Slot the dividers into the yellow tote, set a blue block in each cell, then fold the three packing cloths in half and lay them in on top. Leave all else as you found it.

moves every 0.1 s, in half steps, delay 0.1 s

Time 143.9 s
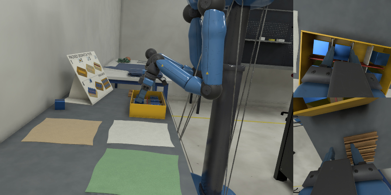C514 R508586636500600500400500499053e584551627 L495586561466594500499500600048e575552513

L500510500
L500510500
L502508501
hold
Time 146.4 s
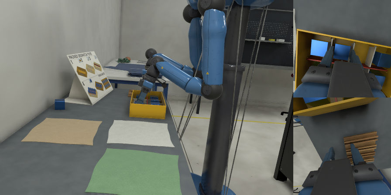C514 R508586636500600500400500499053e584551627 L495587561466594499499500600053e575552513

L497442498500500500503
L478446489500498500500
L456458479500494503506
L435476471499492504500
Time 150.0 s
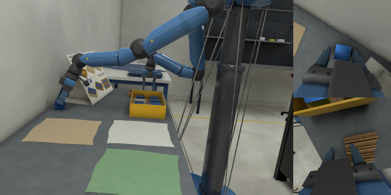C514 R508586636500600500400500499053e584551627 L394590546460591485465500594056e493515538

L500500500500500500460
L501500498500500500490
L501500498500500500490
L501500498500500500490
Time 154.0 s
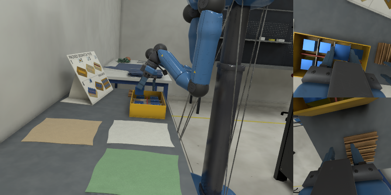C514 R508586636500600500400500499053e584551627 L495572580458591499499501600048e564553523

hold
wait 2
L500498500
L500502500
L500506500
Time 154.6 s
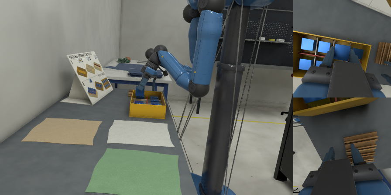C514 R508586636500600500400500499053e584551627 L495572580458591499499501600048e564553523

L500508500
L502510501
L502510501
L501510498
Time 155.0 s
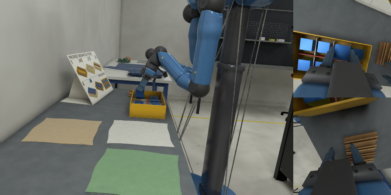C514 R508586636500600500400500499053e584551627 L495575580458591499499501600048e564553522

L501508498
L500508500
L502508501
L502510501
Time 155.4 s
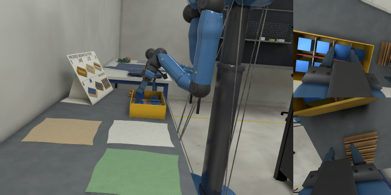C514 R508586636500600500400500499053e584551627 L495577580458591499499501600048e565553521

L502510501
L500510500503500500500
L500508500
L500508500500500500500
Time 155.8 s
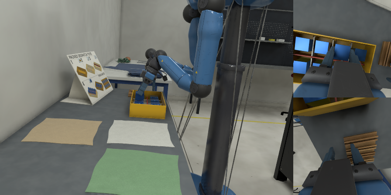C514 R508586636500600500400500499053e584551627 L495580580458591500499499600048e566553520

L502510501
L502510501
L500508500
L500508500
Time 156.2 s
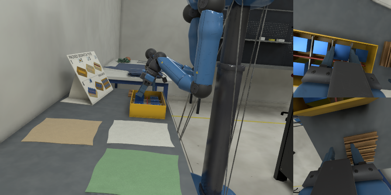C514 R508586636500600500400500499053e584551627 L495582580458591500499500600048e566553520

L501510498
L503510500
L502508501
L500508500
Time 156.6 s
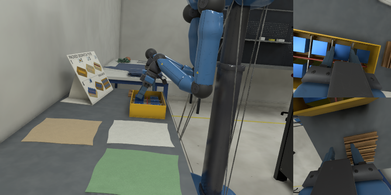C514 R508586636500600500400500499053e584551627 L495585580458591500499500600048e567553519

L500510500
L500510500
L500508500
L500506500
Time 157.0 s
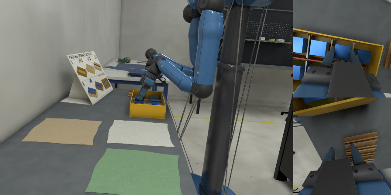C514 R508586636500600500400500499053e584551627 L495587580458591500499500600048e567553519

L502504501
hold
hold
hold
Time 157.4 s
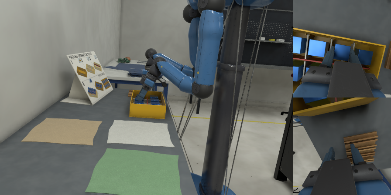C514 R508586636500600500400500499053e584551627 L495588580458591500499500600048e567553519

L500498500500500500510
L500498500500500500505
hold
L501500498
hold
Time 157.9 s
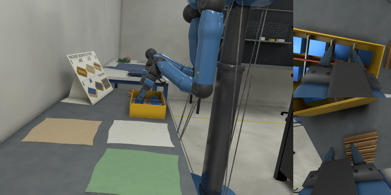C514 R508586636500600500400500499053e584551627 L495588580458591500499500600053e567553519

hold
hold
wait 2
R496496499500500503500 L500490500
R493494500499500504500 L500480500
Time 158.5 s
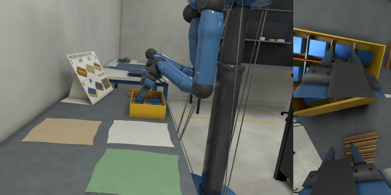C514 R508586636499600500400499499053e584551627 L495588580458591500499500600053e567553519

R486490500499500509500 L500464500
R477486501501500513500 L498450499
R472482502501500516500 L493450495498508499500
R468480500501502520500 L487460491494516498500
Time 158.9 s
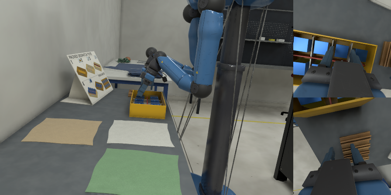C514 R503583636490600500400490499053e584551627 L494578580458591501502500600053e565553521

R467480499501502520500 L480476483491522499500
R467480499499500519500 L475490480490528497500
R466480496500500517500 L472498478491530496500
R467482494501500516500 L472500478491530496500
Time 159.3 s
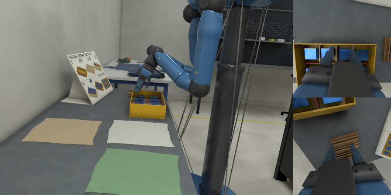C514 R495578635475597500403475500053e584551627 L488575575461592503524507597053e564553523

R468486487500500510500 L473500479490530497500
R466492479499500504500 L473498479490532497500
R466494471 L472498478488532496500
R468496470 L473498476489530495500
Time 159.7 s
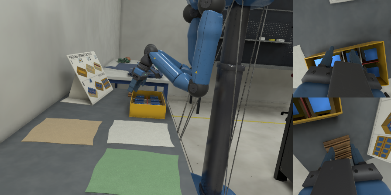C514 R489576631472596500404472500053e579552629 L483575571464593504544513589053e562553524

R466496469500500497500 L473498476491530496500
R466496469 L472498478490532497500
R467496467500500497500 L472498478490532497500
R467496467500500497500 L475498477488530496500
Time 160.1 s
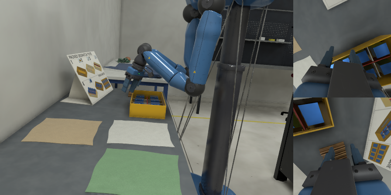C514 R481576623474597500403474500053e569553630 L476575565468595505567518572053e558553526

R466496469500500497500 L475498477488530496500
R466496469500500497500 L472498478490532497500
R468496470500500497500 L472498478491532496500
R469496468 L475498477491530496500
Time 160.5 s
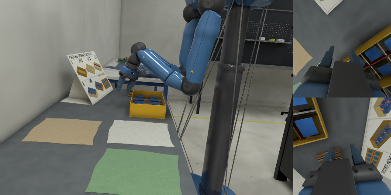C514 R474575617476597500403476500053e559553628 L471574561472596505581521555053e553552527

R467496467500500497500 L473498476490530497500
R466496469500500497497 L473496476488532496497
R466496469 L475498477488532496500
R468496470500500497500 L472498478490530497500
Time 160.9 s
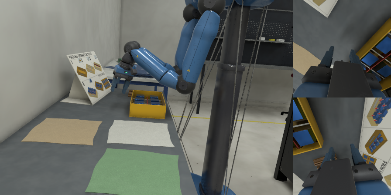C514 R466574609478597500403478500050e550552626 L464574555476597503593522530050e547551528

R469496468 L472498478491530496500
R466496469500500497500 L475498477491530496500
R469496471 L476496478490528497500
R476496475 L479498481491524499500
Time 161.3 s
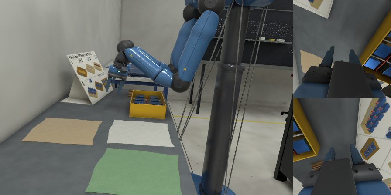C514 R459574604480598500402480500050e541550623 L459574550479598501597521509050e541550529

R483496483500500500500 L485498487494516498500
R490498490 L492498494497510498500
L497498498
hold
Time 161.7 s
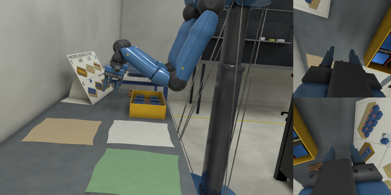C514 R457573601480598500402480500050e539549622 L457573548480598500598520500050e538549529

R500498500
hold
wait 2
B500502500
B500508500
